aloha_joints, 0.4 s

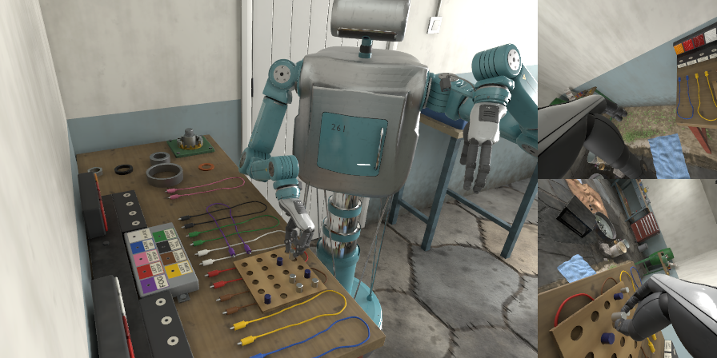R joints 24 14 -31 112 21 -76 -26, 482 -85 908, 31 -16 -94, 54 84 3, 3, tips 15 33 124, 16 59 125, 7 44 68. L joints 83 50 -42 113 65 -107 46, 489 265 1215, 0 0 -100, -100 0 0, 96, tips 15 12 123, 21 -106 124, 4 -106 125. Torso joints 355. Base. Camera 1286 83 1578, -84 -25 -49, -30 95 3
[1.450, 0.865, -0.726, 1.971, 1.128, -1.864, 0.810, 1.00, 0.015, 0.012, 0.123, 0.021, -0.106, 0.124, 0.004, -0.106, 0.125, 0.415, 0.252, -0.533, 1.947, 0.369, -1.323, -0.449, 0.03, 0.015, 0.033, 0.124, 0.016, 0.059, 0.125, 0.007, 0.044, 0.068, 0.355, 0.000, 0.000, 0.000]

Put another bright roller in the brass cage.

[1.450, 0.865, -0.726, 1.971, 1.128, -1.864, 0.810, 1.00, 0.015, 0.012, 0.123, 0.021, -0.106, 0.124, 0.004, -0.106, 0.125, 0.310, 0.409, -0.346, 2.107, 0.400, -1.376, -0.350, 0.00, 0.016, 0.044, 0.121, 0.018, 0.048, 0.121, 0.007, 0.044, 0.065, 0.355, 0.000, 0.000, 0.000]
